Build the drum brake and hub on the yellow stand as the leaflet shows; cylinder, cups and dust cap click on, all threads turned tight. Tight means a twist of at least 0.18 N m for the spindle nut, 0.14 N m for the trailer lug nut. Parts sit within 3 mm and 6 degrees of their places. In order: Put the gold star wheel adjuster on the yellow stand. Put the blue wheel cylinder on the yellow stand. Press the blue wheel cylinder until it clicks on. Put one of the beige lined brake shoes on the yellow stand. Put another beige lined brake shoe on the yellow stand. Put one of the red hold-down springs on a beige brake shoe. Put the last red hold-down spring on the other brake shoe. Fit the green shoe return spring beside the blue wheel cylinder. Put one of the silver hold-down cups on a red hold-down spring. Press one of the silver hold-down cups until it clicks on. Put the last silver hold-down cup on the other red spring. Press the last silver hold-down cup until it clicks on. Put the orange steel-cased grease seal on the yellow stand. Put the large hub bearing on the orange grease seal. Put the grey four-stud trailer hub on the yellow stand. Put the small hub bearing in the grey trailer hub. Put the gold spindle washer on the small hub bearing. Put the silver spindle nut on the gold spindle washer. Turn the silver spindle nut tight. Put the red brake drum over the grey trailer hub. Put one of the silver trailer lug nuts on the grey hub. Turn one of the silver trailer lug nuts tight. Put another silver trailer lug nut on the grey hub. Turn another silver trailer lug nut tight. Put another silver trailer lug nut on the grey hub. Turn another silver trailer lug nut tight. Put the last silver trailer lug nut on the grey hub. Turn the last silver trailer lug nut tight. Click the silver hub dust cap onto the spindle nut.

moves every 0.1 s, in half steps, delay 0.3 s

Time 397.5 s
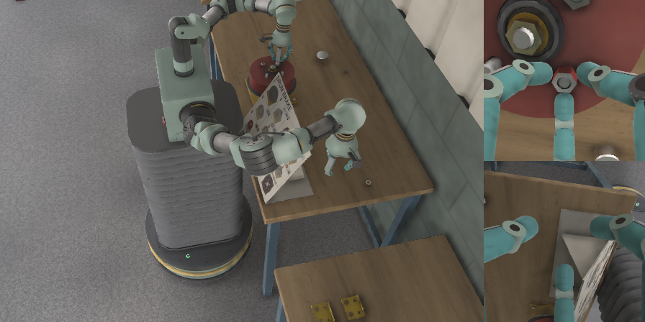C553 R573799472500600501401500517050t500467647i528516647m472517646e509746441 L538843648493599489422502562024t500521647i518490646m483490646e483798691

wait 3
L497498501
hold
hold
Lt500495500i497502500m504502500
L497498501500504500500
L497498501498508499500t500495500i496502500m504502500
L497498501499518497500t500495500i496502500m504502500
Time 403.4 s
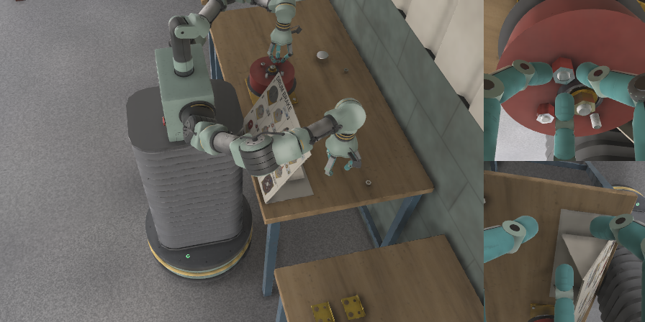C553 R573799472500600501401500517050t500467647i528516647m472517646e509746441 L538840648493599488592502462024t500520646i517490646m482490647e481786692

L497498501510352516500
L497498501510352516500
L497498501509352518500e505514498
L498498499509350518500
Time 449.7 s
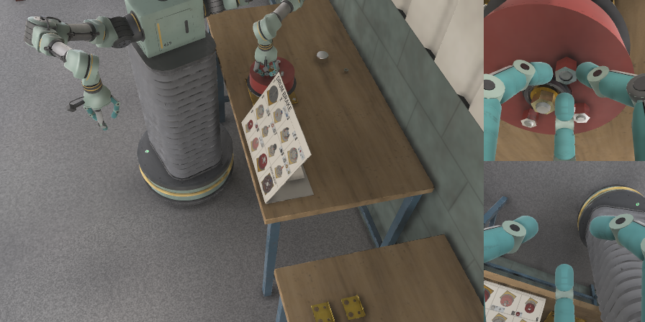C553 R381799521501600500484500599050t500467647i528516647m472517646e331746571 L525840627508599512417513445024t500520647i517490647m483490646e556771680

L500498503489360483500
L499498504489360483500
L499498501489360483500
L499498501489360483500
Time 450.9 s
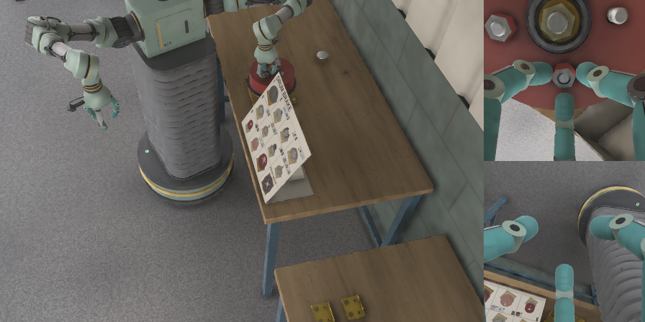C553 R381799521501600500484500599050t500467647i528516647m472517646e331746571 L525840627508599512599491507024t500520647i517490647m483490646e559783679

L500512503490392487500
L500522503494426492500
L500520503499462496500
L499510501499484499500
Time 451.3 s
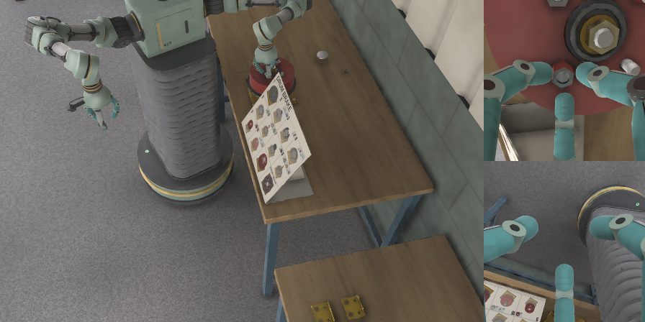C553 R381799521501600500484500599050t500467647i528516647m472517646e331746571 L525840627508599512562486577024t500520647i517490647m483490646e559788679

hold
hold
hold
L500498503500502500500t500495500i496502500m503502500
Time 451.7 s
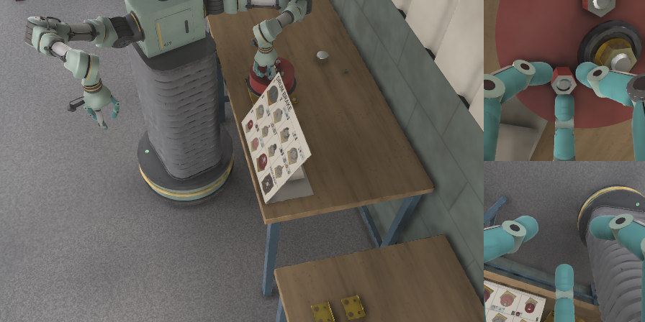C553 R381799521501600500484500599050t500467647i528516647m472517646e331746571 L525843627508599512541486590024t500520647i517490647m483490646e559790678

L500498503500504500500t500494500i495503500m504502500
L500498503500506500500t500494500m504502500
L500498503501516501500t500500499m504502500
L499498501504556507500t500497499i497502499m501501500
L499498501509598511500t500490496i489507494m509505495
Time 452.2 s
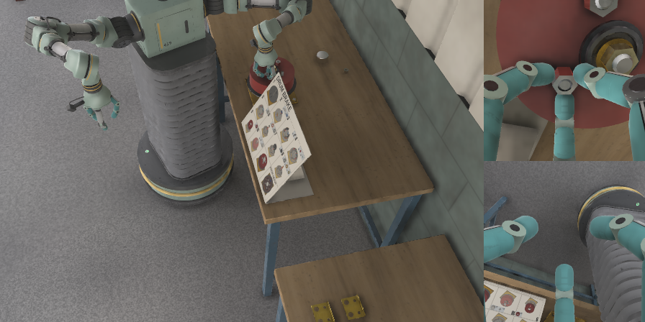C553 R381799521501600500484500599050t500467647i528516647m472517646e331746571 L525843627508599512542486590017t500516647i514491647m485492647e559790678

L499498501510630515500t500484492i481512488m518510489
L500498503511642517500t500480489i477514484m523512485
L499498501510646518500
L499496501511646517500i478515485
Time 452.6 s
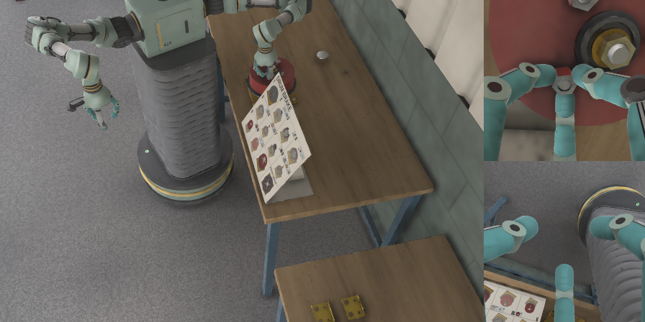C553 R381799521501600500484500599050t500467647i528516647m472517646e331746571 L525844627508599512565486574015t500516647i513492647m486493647e559789679

L499496501511646517500t500482490
L499496501511646517500i478515484m522511486e496468499
L497496503511646517500t500487494i484512489m516508491
L499496504511646517500i483513488m517508490
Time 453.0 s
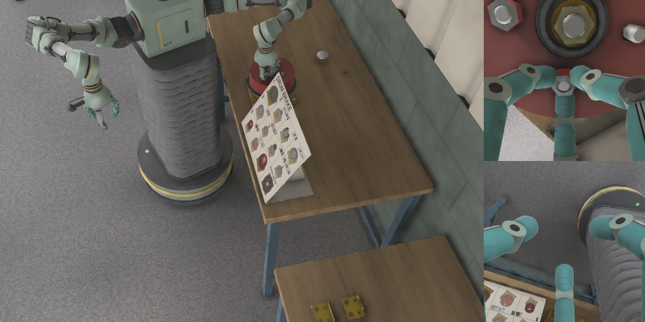C553 R381799521501600500484500599050t500467647i528516647m472517646e331746571 L525844627508599512599493488013t500514646i512491647m487493646e559783679

L499496504513646518500t500488494i484513489m516508491
L499498504513646518500
L500498503513646518500t500486493i482513487m518509489
L499498504511646517500t500484492i480515485m520510487
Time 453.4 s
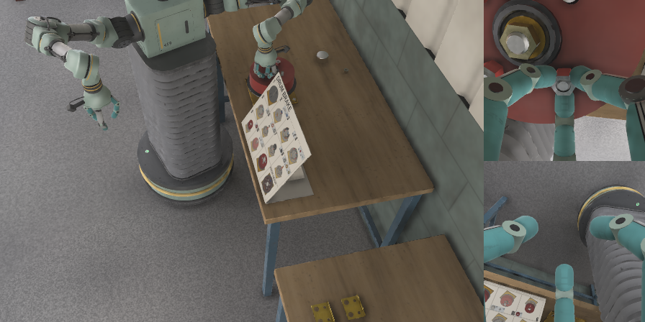C553 R381799521501600500484500599050t500467647i528516647m472517646e331746571 L525844627508599511555505417013t500514646i512492647m487493646e558779679

L500498503511646517500t500483491i478516483m523511485
L500498503511646517500
L500498503511646517500e491472492
L500498503511646517500
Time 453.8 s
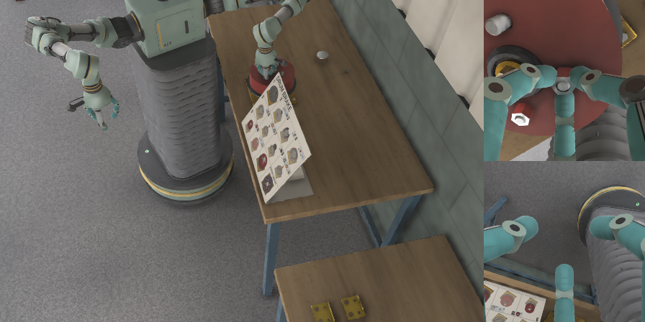C553 R381799521501600500484500599050t500467647i528516647m472517646e331746571 L525844627508599512482513402013t500514646i513492647m487493646e558776679

L501498504511646517500
L501498504513646515500
L500498503513646515500
L500498503513646515500
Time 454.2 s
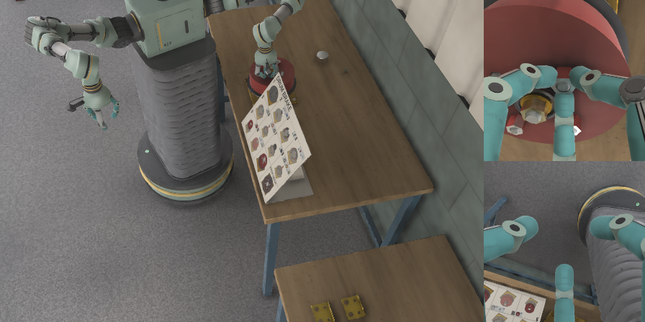C553 R381799521501600500484500599050t500467647i528516647m472517646e331746571 L525844627508599511408511462013t500513646i512492647m487492646e556771679

L501498501513646518500
L501498501511638517500
L501496501509598511500i480515485m524511484
hold
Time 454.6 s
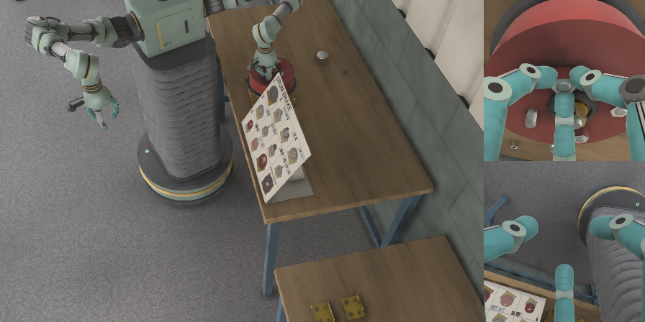C553 R381799521501600500484500599050t500467647i528516647m472517646e331746571 L525844627508599511411502546013t500514646i512492646m487493646e555768679

L500498503501518501500
hold
hold
hold
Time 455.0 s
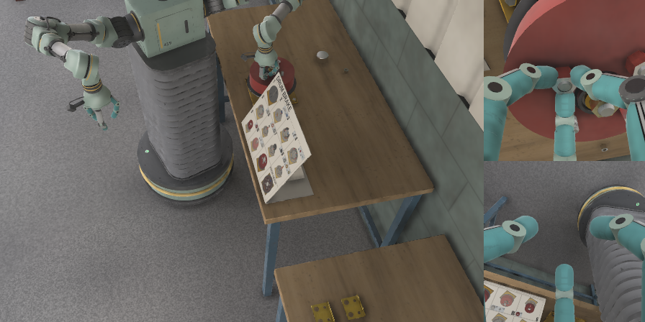C553 R381799521501600500484500599050t500467647i528516647m472517646e331746571 L525844627508599512447494584013t500514646i512492646m487493646e555767679

L500496503501496499500t500491496i489508494m513506493
L500494503500492497500t500501500i499500500m501500500
L500482503499478496500t500501500i501499500m499499500
L500472503497458494500t500502500i502499500m498499500
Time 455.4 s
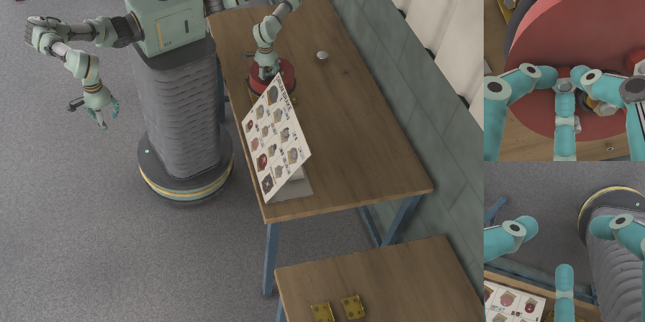C553 R381799521501600500484500599050t500467647i528516647m472517646e331746571 L525844627508599512447494585013t500514647i512492646m487493646e555767679

L500474503494424492500t500503499i502499499m497499499
L500486503491392489500
L499496501490372485500t500503500i502499500m498499500e504510499
L501498501489364483500
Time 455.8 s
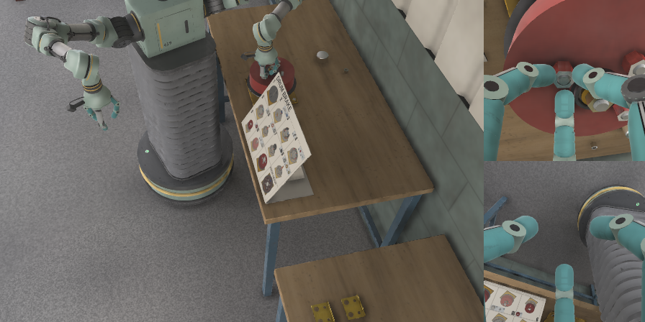C553 R381799521501600500484500599050t500467647i528516647m472517646e331746571 L525841627508599512429497571019t500517647i515491646m485492646e555766679

L500498500489362483500i502499501
L500498503489360483500m499499500
L499498504489360483500
L499498504489360483500m500499500
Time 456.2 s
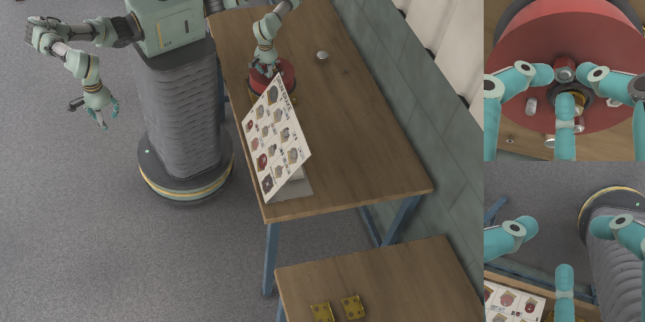C553 R381799521501600500484500599050t500467647i528516647m472517646e331746571 L525840627508599512401507511023t500520647i516490646m483491646e555767680

L499498501489360483500
L499498501489360483500e504514496
L500498500489360483500
L500498503489362483500
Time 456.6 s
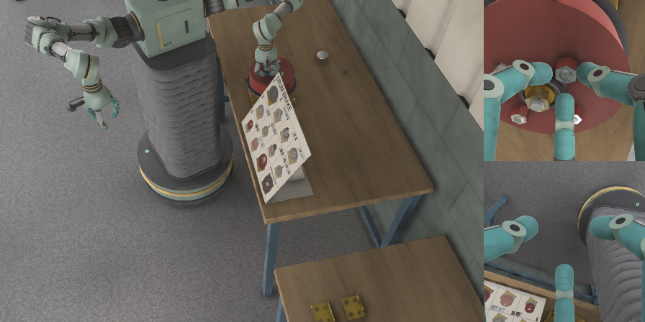C553 R381799521501600500484500599050t500467647i528516647m472517646e331746571 L525840627508599512426514434024t500520647i517490647m482490646e556771680

L500498503489362483500
L500498503489360483500
L500498503489360483500
L499498501489360483500
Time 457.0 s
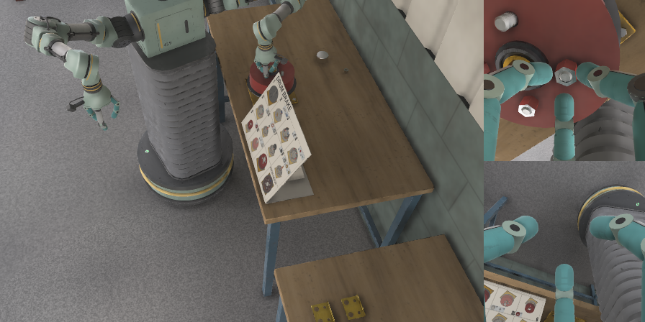C553 R381799521501600500484500599050t500467647i528516647m472517646e331746571 L525840627508599512510511401024t500520647i517490647m483490646e557774680

L499498501489360483500
L499498501489360483500e504516499
L500498503489362483500
L500498503490362485500
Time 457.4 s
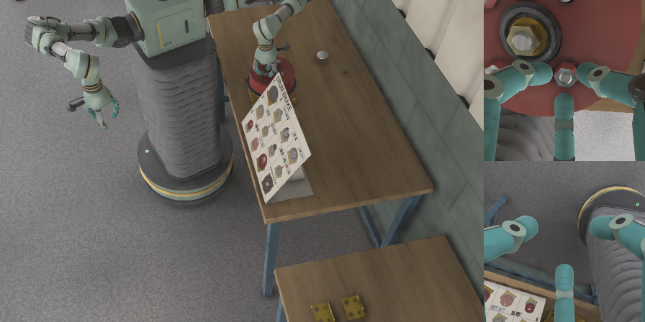C553 R381799521501600500484500599050t500467647i528516647m472517646e331746571 L525840627508599512581500441024t500520647i517490647m483490646e558779679

L499498501490362485500
L500498503489360483500
L500498503489360483500
L500500503489366483500
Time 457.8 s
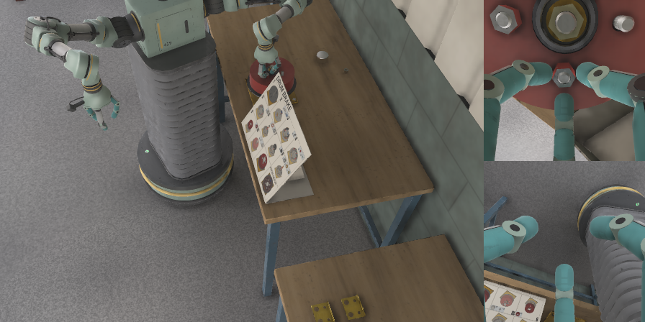C553 R381799521501600500484500599050t500467647i528516647m472517646e331746571 L525840627508599512599491509024t500520647i517490647m483490646e558781679

L499510501490392487500
L499520501494426492500
L500520503497460497500
L500510503499484499500
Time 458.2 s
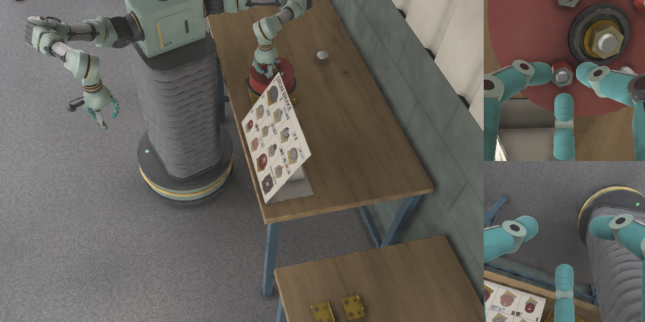C553 R381799521501600500484500599050t500467647i528516647m472517646e331746571 L525840627508599512560486578024t500520647i517490647m483490646e559785679

L500502503
hold
hold
Lt500495500i496503500m504502500
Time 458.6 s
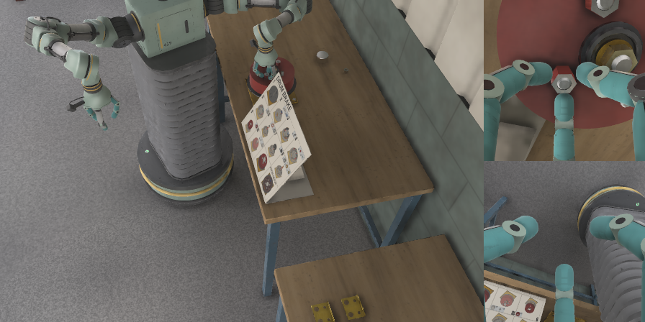C553 R381799521501600500484500599050t500467647i528516647m472517646e331746571 L525843627507599512539486591024t500520647i517490647m483490646e559789679

L499498501500502500500
L499498501500506500500t500495500i496503500m504502500
L499498501501510501500t500499500i495503500m504503500
L500498503501520501500i499501500m500501500
L500498503503538506500t500489494i487507492m512507493
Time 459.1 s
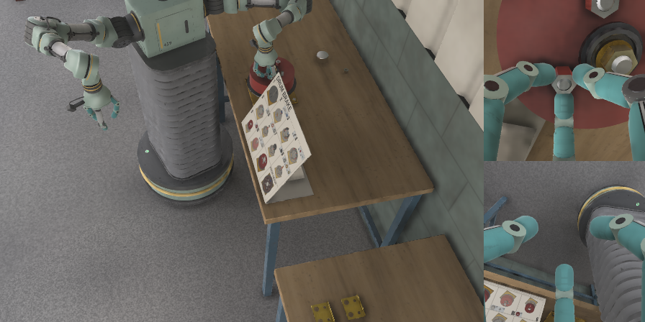C553 R381799521501600500484500599050t500467647i528516647m472517646e331746571 L525843627508599512540486591017t500516647i515492647m486491647e559789679

L500500503506572508500t500479489i476514483m523513484
L500498503507604513500t500473483i470519474m531517475
L500498503509626514500t500475484i471519475m530516476
L499496501510636515500i471519476m530516477e497468500
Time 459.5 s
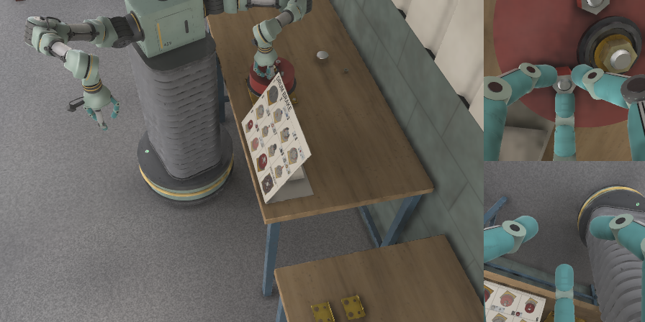C553 R381799521501600500484500599050t500467647i528516647m472517646e331746571 L525844627508599512559486580013t500515646i512492646m487493646e559788679

L499496501511640517500t500481489i477516483m524512484
L499496501511640517500t500483491i479514485m521511486
L499496501511638517500
L497496503511638517500i478515484
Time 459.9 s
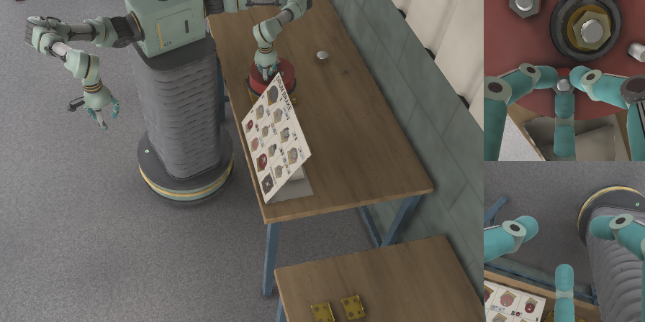C553 R381799521501600500484500599050t500467647i528516647m472517646e331746571 L525844627508599512596489525012t500514646i512492646m487493645e559785679

L497496503511640517500
L499496504511640517500
L499496504511640517500m522511486
L499498504511638517500t500482490i477516482m523512485
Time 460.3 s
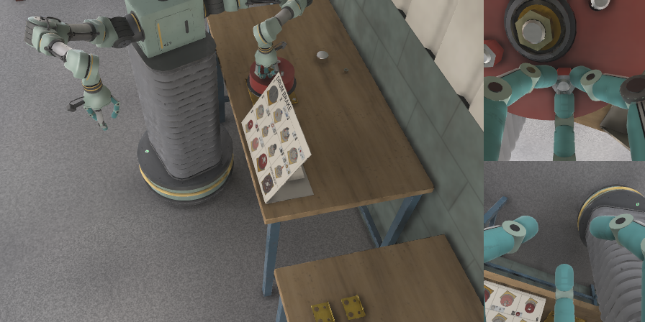C553 R381799521501600500484500599050t500467647i528516647m472517646e331746571 L525844627508599512584500446013t500514646i513492647m487493645e558781679

L499498504511638517500t500480489i474518479m526514482e493474493
L499498504511640517500t500478487i471519476m529515479
L499496504511640517500t500477486i470520474m530516477
L500498503511640517500
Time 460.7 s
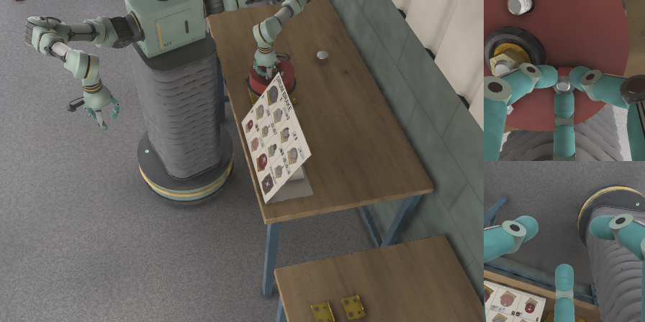C553 R381799521501600500484500599050t500467647i528516647m472517646e331746571 L525844627508599512517510402013t500513645i513492647m487492646e558777679

L500498503511638517500
L501496504510638515500
L501496504510638515500
L501498504511640514500t500478487m531517475
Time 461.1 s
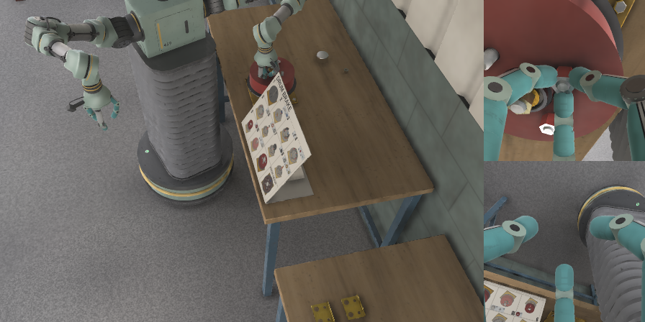C553 R381799521501600500484500599050t500467647i528516647m472517646e331746571 L525844627507599512438514423012t500513645i512492646m487492646e557773679

L501498504513640515500e491474492
L501496501513640515500
L503496503511638517500
L503496503510632515500
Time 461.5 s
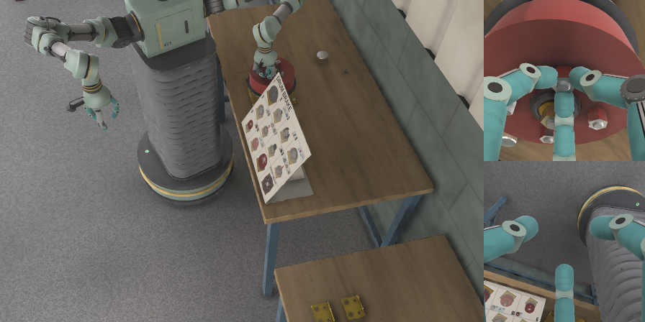C553 R381799521501600500484500599050t500467647i528516647m472517646e331746571 L524844627508599511401508494012t500513645i512492646m487492646e556770679

L503496503507594510500i474522477m534513475
L503496503504550504500
Li478525478m536509474
hold
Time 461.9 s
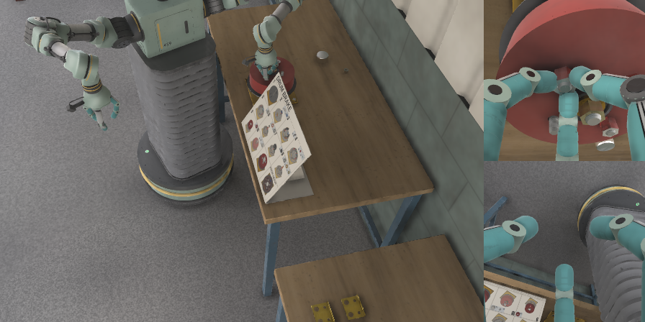C553 R381799521501600500484500599050t500467647i528516647m472517646e331746571 L524844627507599512430497571013t500514645i508489645m484497646e555766679

Li480527478m537507474
hold
Lt500488494i487514490m521506488
L504494504t500499500i499500500m500501500
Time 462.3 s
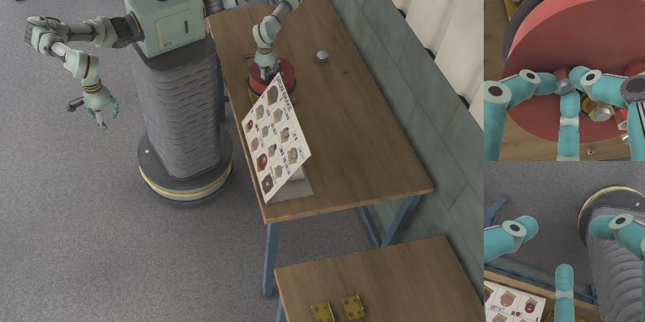C553 R381799521501600500484500599050t500467647i528516647m472517646e331746571 L524844627507599512436496576013t500514645i507489645m484497646e555766679

L504488504t500501500i501499500m499499500
L504480504t500502500i502499500m498498500
L510464504500496500500t500502499i502499499m497498500
L521446504500486500500t500502499
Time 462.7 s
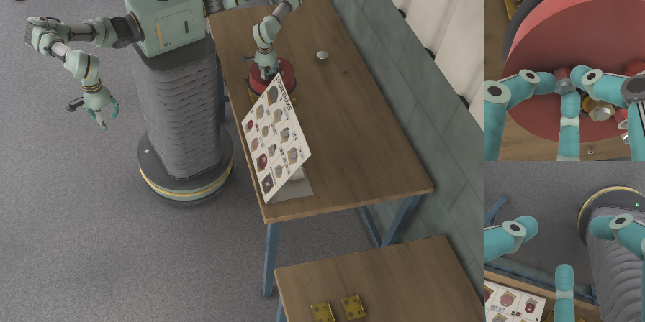C553 R381799521501600500484500599050t500467647i528516647m472517646e331746571 L524844627507599512436496576016t500515646i508488645m482497647e555766679

L545444505497468500500t500502500i504500500m499497500
L579460511497446500500t500502501i505502502m501496500
L608482516496428501500t500502501i505502502
L623498523496418501500i504502501m501497500e515540559
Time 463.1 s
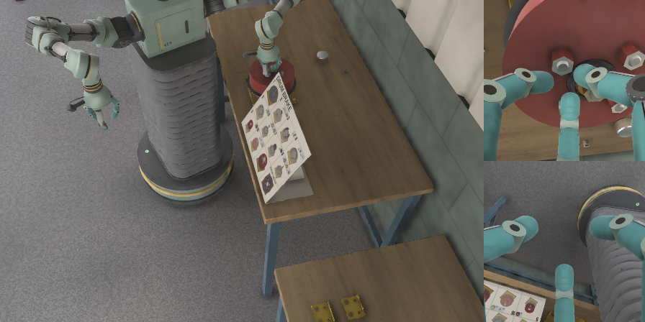C553 R381799521501600500484500599050t500467647i528516647m472517646e331746571 L527837627507599512432496573021t500518646i511486645m480495647e554764681

L626510529494416500500e515548556
L623520537496416499500i502501500m501499500
L618526543496416499500
L613530550497416497500e507554549
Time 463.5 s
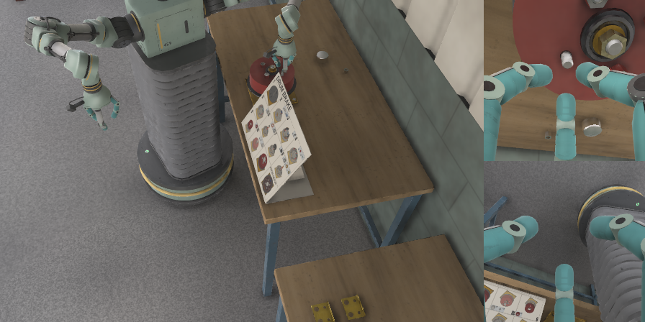C553 R381799521501600500484500599050t500467647i528516647m472517646e331746571 L547835630500599511406496534025t500520647i516489646m481490647e556768694

L609532554496416496500
L609532560496416496500
L606532563496416496500
L605534564497418494500
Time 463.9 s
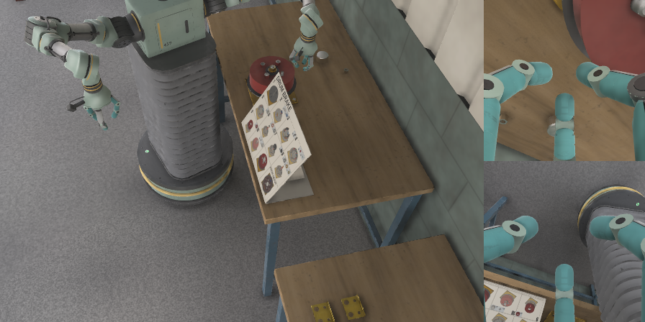C553 R381799521501600500484500599050t500467647i528516647m472517646e331746571 L567840638496600508401497484025t500520647i518490646m482490647e558777703

L604534566497418494500
L602534567497418494500
L601532566497416494500
L599532567500416494500
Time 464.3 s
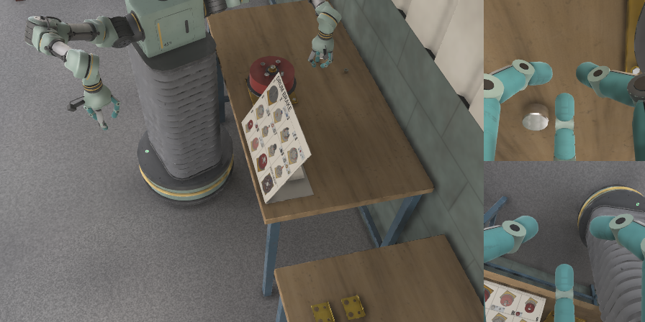C553 R381799521501600500484500599050t500467647i528516647m472517646e331746571 L586846648495600503421498439025t500520647i518490646m482490647e557784710

L599534567500416494500
L601534569501418493500
L594530562501422493500
L581526555501432493500
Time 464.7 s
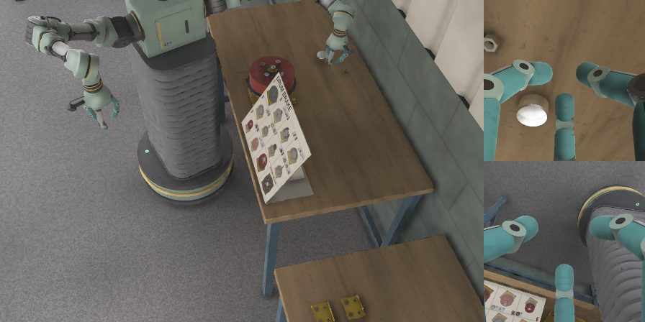C553 R381799521501600500484500599050t500467647i528516647m472517646e331746571 L602852658496600500455499411025t500520647i518490646m482490647e557787711

L558518541500450494500
L533508524500472497500
hold
hold
